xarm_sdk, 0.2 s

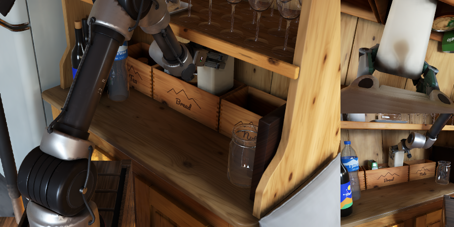R 637 595 248, 64 68 -36, -71 70 4, 80. Camera 509 -822 868, -1 86 -51, 100 1 0
arm.set_servo_cartesian([636.5, 595.2, 248.3, 173.8, 69.0, -140.2])
arm.set_gripper_position(606)

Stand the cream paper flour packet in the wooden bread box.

arm.set_servo_cartesian([638.7, 600.3, 238.2, 172.8, 67.2, -141.1])
arm.set_gripper_position(502)
